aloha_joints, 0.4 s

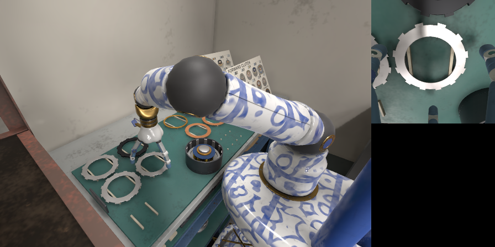R joints -66 60 -67 105 64 63 92, 491 157 63, 0 0 -100, -48 -88 0, 142, tips 0 -80 147, 70 41 147, -70 41 147. Torso joints 510. Base. Camera 40 482 562, 55 -63 -54, -76 -65 -1
[-1.153, 1.042, -1.173, 1.838, 1.109, 1.099, 1.612, 1.00, 0.000, -0.080, 0.147, 0.070, 0.041, 0.147, -0.070, 0.041, 0.147, 0.510, 0.000, 0.000, 0.000]

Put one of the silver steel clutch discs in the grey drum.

[-1.151, 1.046, -1.172, 1.832, 1.111, 1.100, 1.627, 1.00, 0.000, -0.080, 0.147, 0.069, 0.040, 0.147, -0.069, 0.040, 0.147, 0.510, 0.000, 0.000, 0.000]
